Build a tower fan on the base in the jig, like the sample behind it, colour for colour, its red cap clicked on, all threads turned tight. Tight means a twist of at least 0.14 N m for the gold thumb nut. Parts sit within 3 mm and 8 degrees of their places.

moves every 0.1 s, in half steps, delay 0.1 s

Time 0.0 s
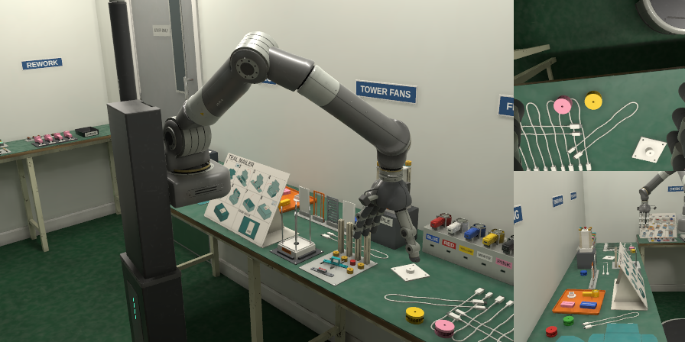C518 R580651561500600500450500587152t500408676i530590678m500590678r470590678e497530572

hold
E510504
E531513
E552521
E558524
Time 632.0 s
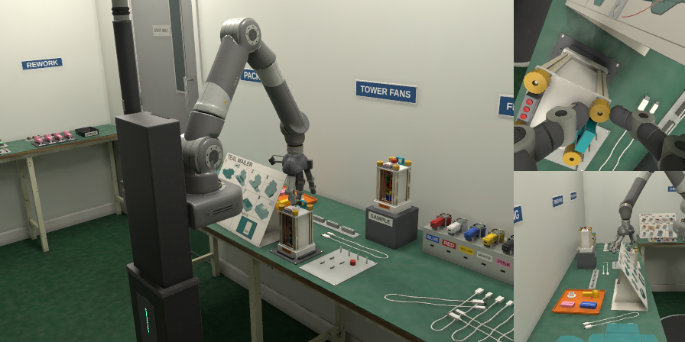C518 R529670696501600500543500590020t500477675i530603672m500521677r470601674e486521658

hold
Rm500498500
Rt500503501i500522485m500502501r500524483
R498498499499500502500
R497498501501518503500t500500501m500502501
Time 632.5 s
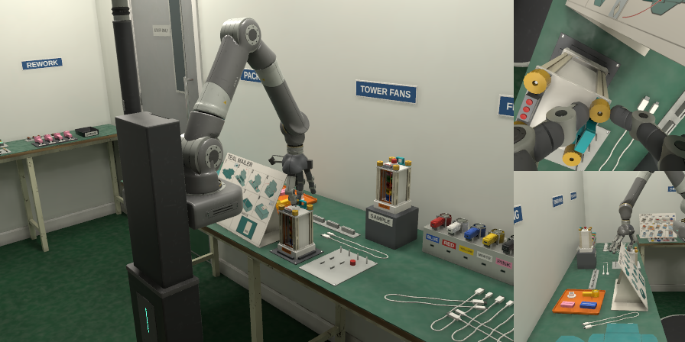C518 R529670697500600500544500590020t500478675i530608669m500521677r470606671e486521658

R499500502502552501500t500501499i500504497m500494498r500505495
R500500500500574500500t500505498i500497502m500489497r500497502
R500500500500580500500t500508497i500492507m500485495r500493506
R501500498500582500500t500507497i500492506m500487496r500492506
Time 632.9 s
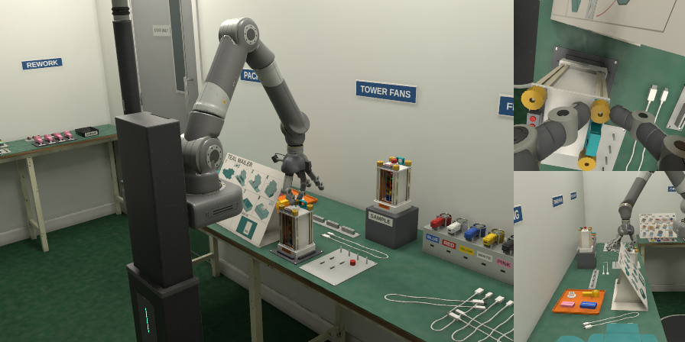C518 R528670697500600501571500570018t500479675i530622659m500520677r470622659e484521660

R501500498500580500500t500509497i500492506m500487496r500492506
R500500500498580499500i500491506r500492506
R500500500498580499500i500496502r500492505
R500500500500562500500t500508497r500492505
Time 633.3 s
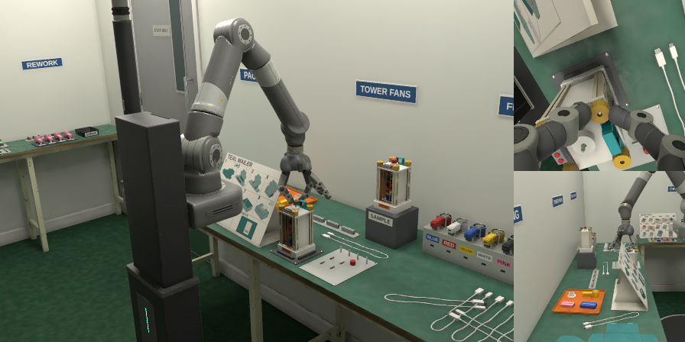C518 R529670697500600500599500515016t500480675i530608670m500519677r470613666e480522664

R500500500500530500500i500503498r500492505
Rr500492505
Rr500492504
hold
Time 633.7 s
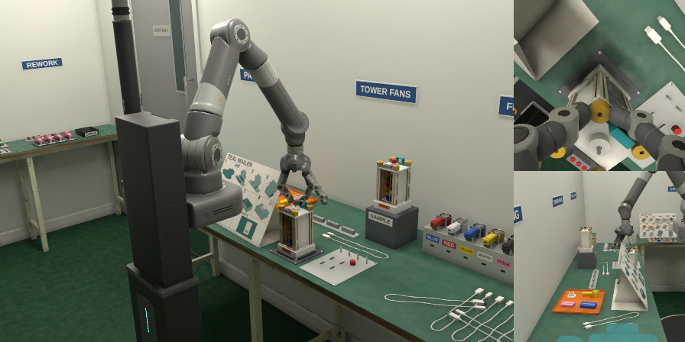C518 R529670697500600500599500486016t500480675i530603673m500519677r470603672e477522666

Rt500504499i500502499m500493498r500499500
Rt500499500i500499500m500499500r500505498
R500500500500480500500t500498500m500501500e501498498
R498500499500448500500t500498500m500502500
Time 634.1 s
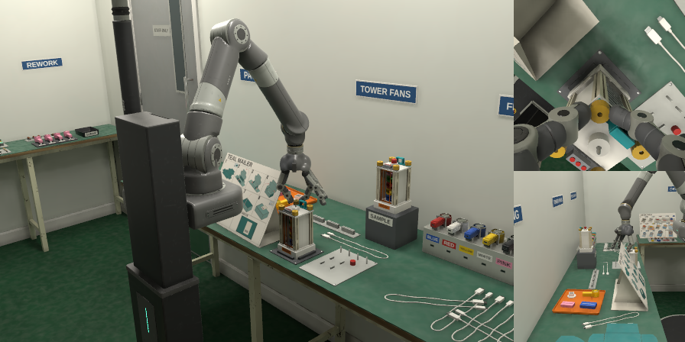C518 R529670697500600500599500488018t500479675i530603673m500520678r470602673e477522666

R498500499500426500500i500501500
R501500498502418501500t500499500i500503499r500501499
R500500500502418501500i500503499r500502498
R500500500500420500500
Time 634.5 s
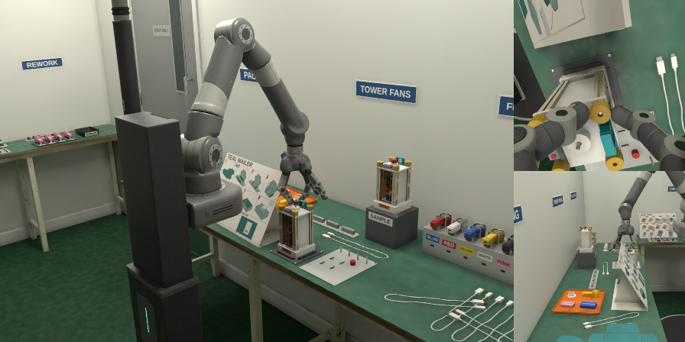C518 R528670696500600501590500543022t500477675i530605672m500522678r470603672e481521663

R500500500500420500500r500502499
R500500500500418500500
R503500499500438500500t500499500i500506496r500506497
R502498501500472500500i500512492r500512492
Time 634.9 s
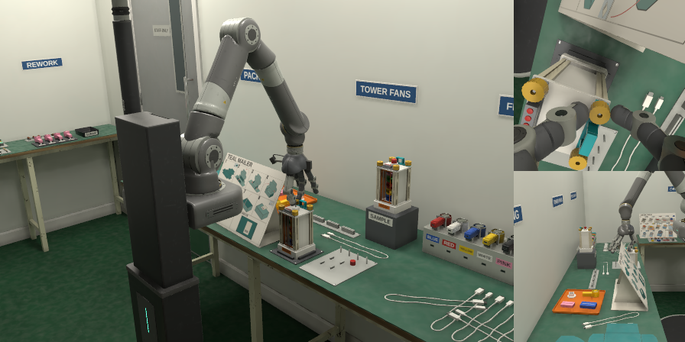C518 R528670697500600500549500587022t500477675i530606671m500522678r470606671e486521658

Rt500498500i500514489m500501500r500513490
R498500499i500508493r500510492
Ri500505496r500507494
Rt500504500i500509492m500495500r500506495
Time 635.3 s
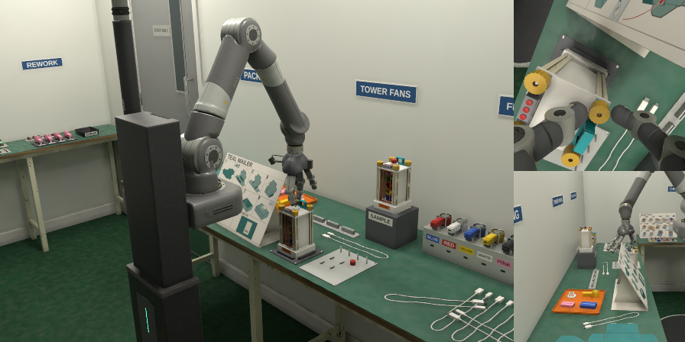C518 R528670697500600500543500590024t500476676i530616665m500522678r470619662e486521657

Rm500495500
R500500500500520500500m500495500
R500500500500552500500t500501500m500497499
R500500500500574500500t500504499i500502498m500492497r500497503
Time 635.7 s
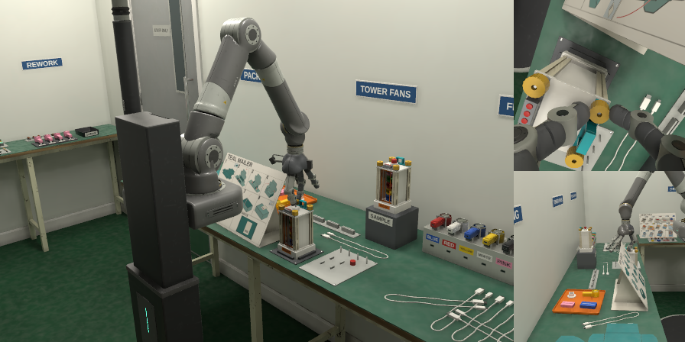C518 R529670697500600500554500584019t500478676i530620661m500520679r470624657e486521658

R500500500500580500500t500507497i500498502m500487495r500493506
R501500498500582500500t500508497i500494505m500486495
R501500498500582500500t500509497i500493505m500485495r500492506
R498500499500580500500i500493505r500492506e474504527
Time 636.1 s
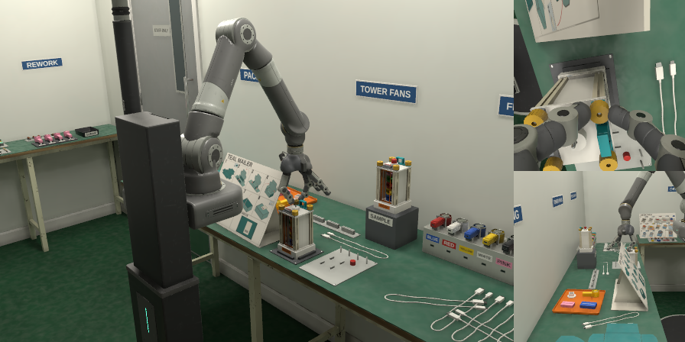C518 R529670697500600501590500545017t500479675i530617663m500519678r470619662e482521662

R498500499500580500500i500494504r500492506
R498500499500562500500i500493504r500492505
R501500498500528500500i500493504m500485494r500492505
R501500498i500493504r500492505
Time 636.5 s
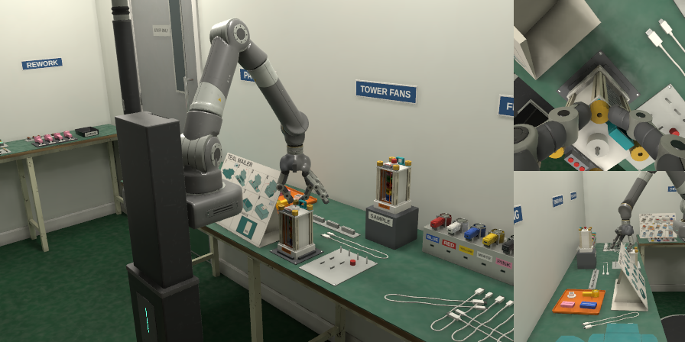C518 R528670697500600501599500487016t500479675i530607670m500519678r470608670e477522667

Ri500493504r500492504
hold
Rt500504499i500499500m500493498r500499500
R500500500498500499500t500499500i500504498m500499500r500505498
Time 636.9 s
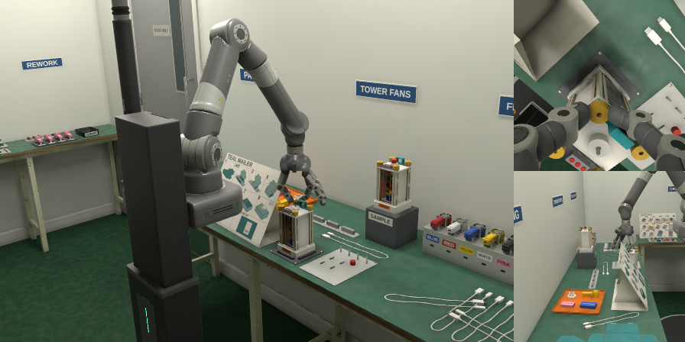C518 R529670697500600501599500487016t500479675i530600674m500518678r470599674e477522667

R500500500498482499500t500498500m500501500
R500500500500448500500t500497500m500503500
R501500498500426500500
R501500498500418500500
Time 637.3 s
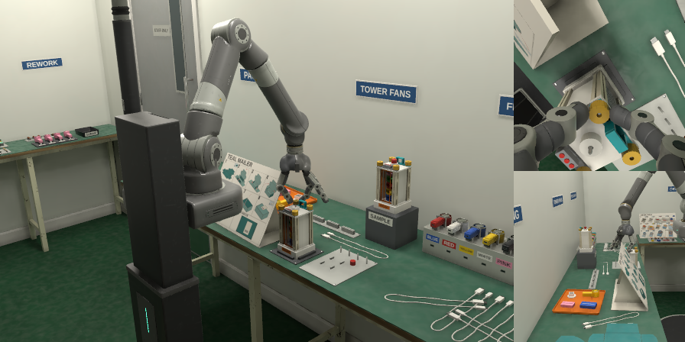C518 R529670697500600500599500513021t500476676i530604672m500521678r470605672e478522666

R500500500500418500500
R500498500500420500500i500510494m500501500r500510493
R500498500499420502500i500513491r500514490
R500500500499420502500r500515489
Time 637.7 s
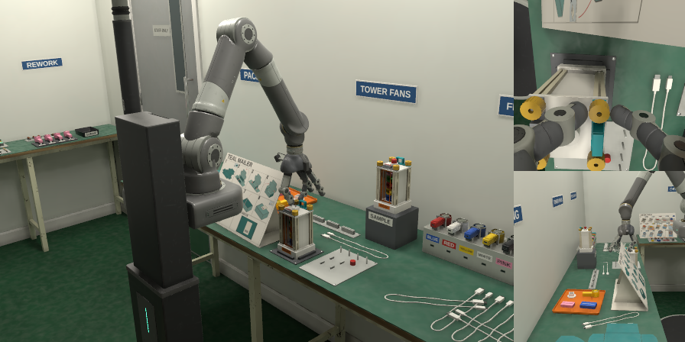C518 R528670696500600500572500569023t500476676i530611669m500522678r470609669e483521661

R500500500500438500500i500506495r500511491
R500500500500472500500i500506495r500507494
R500500500500494500500
hold
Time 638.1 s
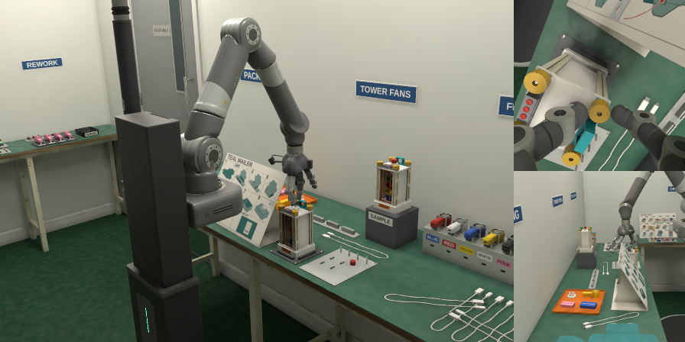C518 R528670697500600500543500590024t500476676i530615665m500523678r470623658e486521658

Ri500505496r500501499
Rt500505500i500509492m500494500
hold
R500500500500514500500t500502500m500499500
R500500500500536500500t500503499i500504496m500495498r500499501
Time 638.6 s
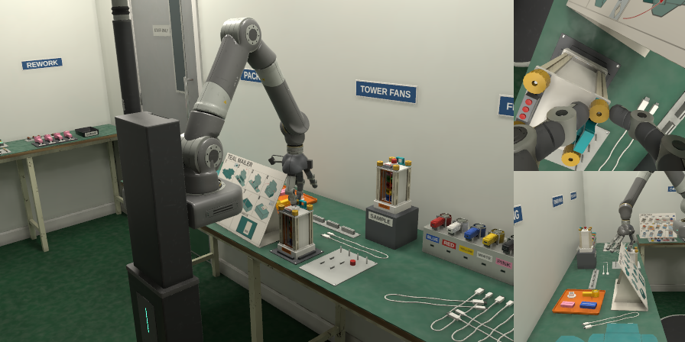C518 R529670697500600500543500590019t500478676i530620661m500520679r470624657e486521658

R500500500500550500500t500506497i500500499m500489495r500493506
R500500500500554500500t500509496i500496503m500485494
R500500500500554500500t500508497i500494505m500487495r500492506
R500498500500554500500t500509497i500495504m500486495r500492506
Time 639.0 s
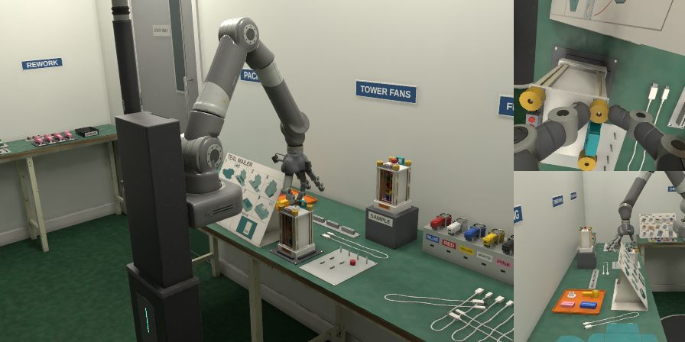C518 R529670697500600500571500571017t500479675i530616665m500519678r470620661e484521660

R500498500500554500500i500497502r500492506
R500500500500554500500i500497502r500492505
R500498500500552500500r500492505
R500498500500552500500i500497502r500492505
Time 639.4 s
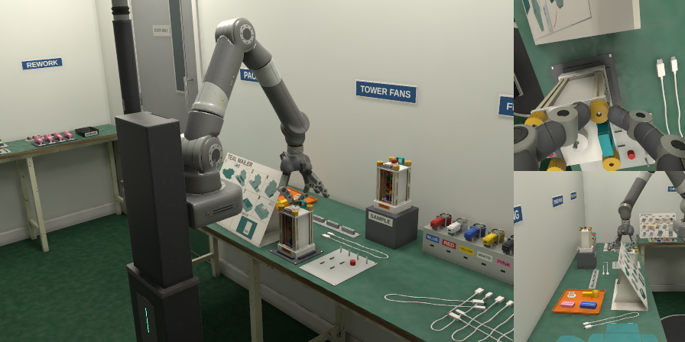C518 R529670697500600500594500535016t500479675i530610669m500518678r470610668e481521663

R500500500500554500500r500492505
R500500500501554498500r500493504
R500498500501540498500
R500498500500518500500
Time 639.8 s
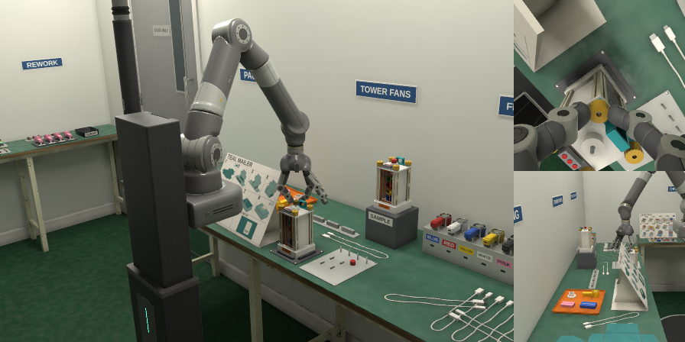C518 R529670697500600500600500500016t500479675i530607671m500518678r470602673e478522666

hold
R500500500500500500500r500498501
hold
Rt500504499m500493498r500499500
Rt500499500m500499500r500501499
R500500500500480500500t500498500m500501500
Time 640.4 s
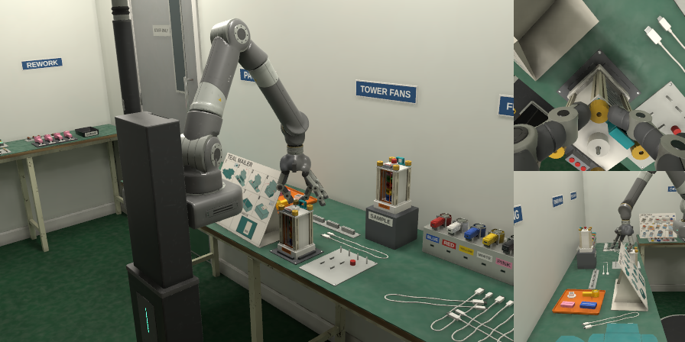C518 R529670697500600500599500486016t500479675i530607671m500518678r470597676e478522666

R500500500500448500500t500497500m500503500
R500500500500426500500r500501500
R500500500500420500500
R500500500500418500500i500502498r500503499
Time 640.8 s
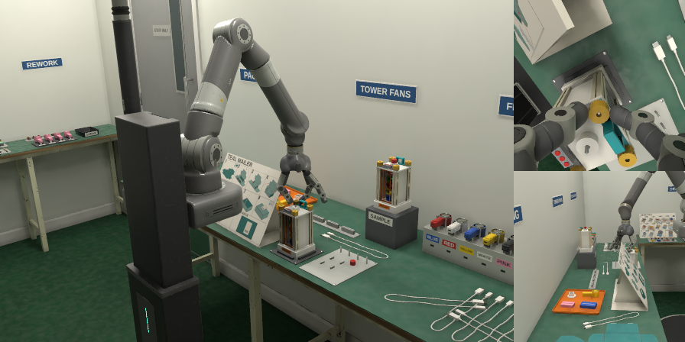C518 R529670697500600500598500520022t500476676i530607671m500521678r470599674e480521664

R500498500500418500500i500510493m500501500r500514492e514498484
R500498500500420500500i500514490r500516490
R500500500500420500500i500512491m500501500
R501500498500438500500i500507494r500508494
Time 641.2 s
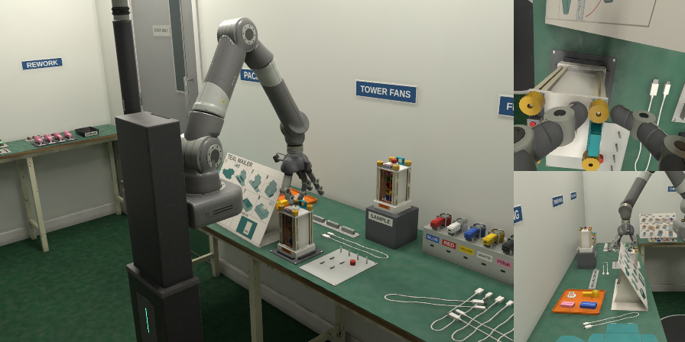C518 R529670697500600500572500569023t500475676i530612667m500522678r470608670e484521660

R501500498499472502500i500505496r500509493
Ri500505496r500508493
R500500500500500500500
R500500500r500505496
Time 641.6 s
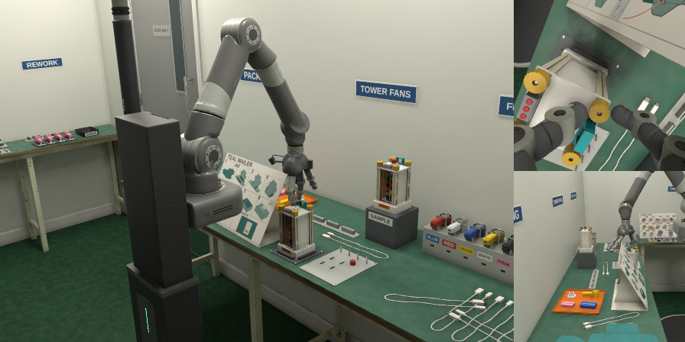C518 R529670697500600500543500590024t500475676i530622659m500523678r470621661e486521658

Ri500502498
Rt500504500m500495500r500503497
hold
Rt500504500m500495500
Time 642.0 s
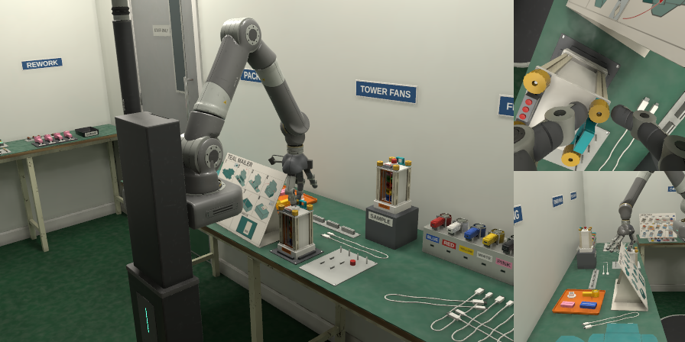C518 R529670697500600500543500590023t500476676i530623659m500522678r470624657e486521658

Rt500503499i500502498m500494498
Rt500511496i500499501m500481492r500495504
Rt500519492i500495504m500470485r500493506
Rt500522490i500492506m500467483r500492506
Rt500522490i500491507m500467483r500492506
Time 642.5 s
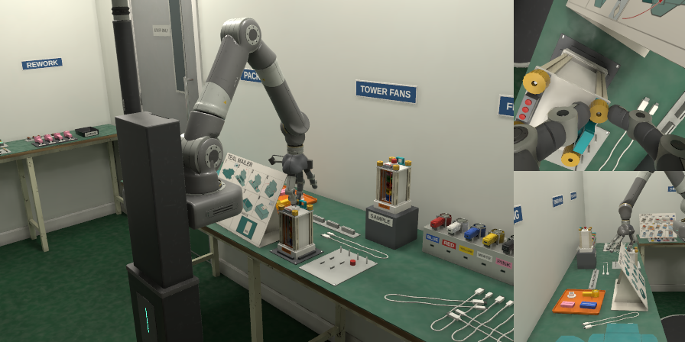C518 R529670697500600500543500590016t500479675i530620661m500518678r470621660e486521658

Ri500492506r500492506
Rt500521491i500492505r500492505
Ri500494504r500492505
R500500500500506500500i500495503r500492505
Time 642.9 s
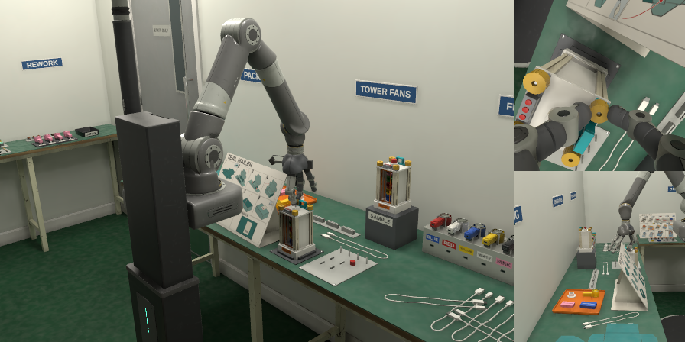C518 R529670697500600500543500590015t500479675i530610669m500518677r470611667e486521658

R501500498500520500500i500494503r500492505
R501500498500530500500i500496502r500492505
R500500500500536500500i500496502r500492504
R500500500500536500500i500495502
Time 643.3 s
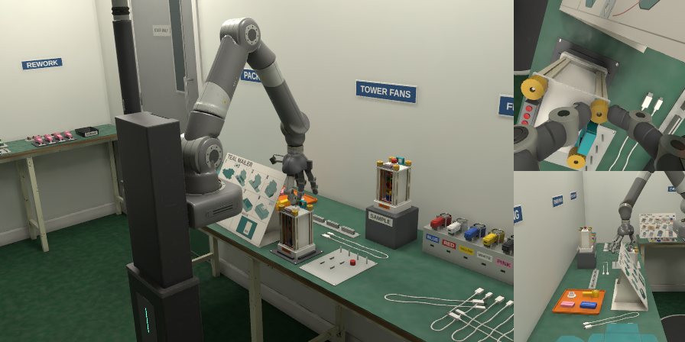C518 R529671697500600500555500584015t500480675i530602673m500518677r470601673e485521659

R500500500500536500500
R500500500500536500500i500496502r500498501
R500500500498536499500i500496502
R500500500500536500500
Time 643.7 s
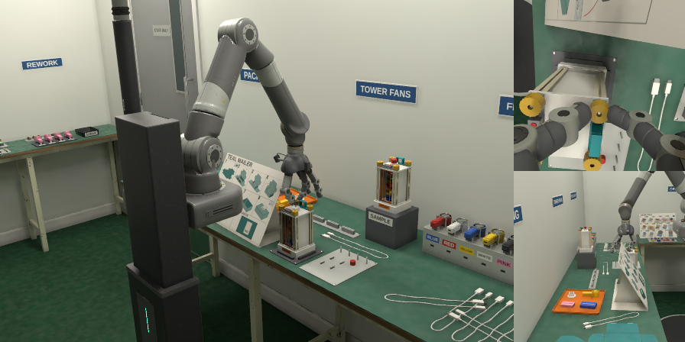C518 R529671697500600500576500565015t500480675i530597675m500518677r470596676e484521661

R498500499500536500500
R500498500500536500500
R500500500500534500500
R500500500500536500500
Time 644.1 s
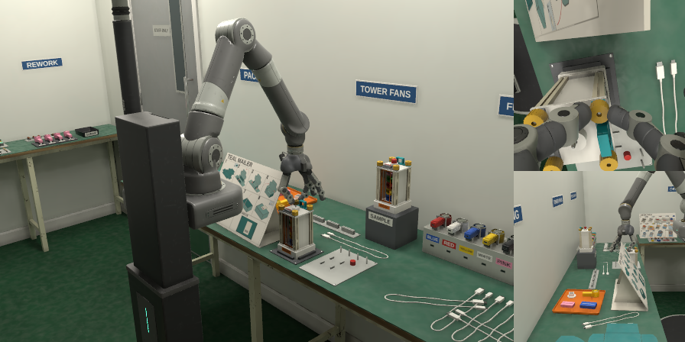C518 R529670697500600500591500541015t500480675i530595677m500518677r470595676e481521663

R500498500500536500500
R500500500500536500500
R500500500500536500500
R500498500500536500500
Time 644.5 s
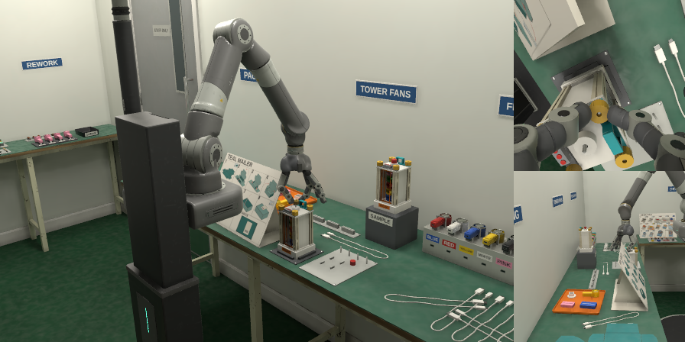C518 R529671697500600500599500514015t500480675i530595677m500518677r470595676e480522665

R500500500500534500500
R500500500500530500500
R500498500500518500500
hold
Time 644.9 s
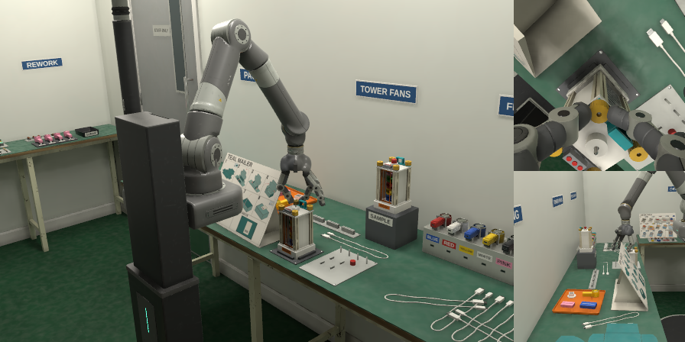C518 R529670697500600500599500488015t500480675i530595677m500518677r470595676e478522666

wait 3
Rt500514495m500478491
Rt500503499m500494498
Rt500499500m500501500
Rt500498500m500502500
Rt500497500m500502500
hold
hold
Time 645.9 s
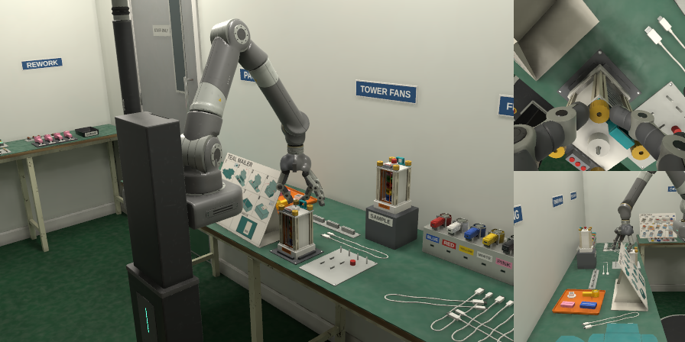C518 R529670697500600500599500486022t500476675i530595677m500521678r470595676e478522666

Rt500500499
hold
Rt500501500
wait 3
R499500497
R499500497499494497500
R499500497501464498500
R501500498500434500500
R501500498500422500500m500499499
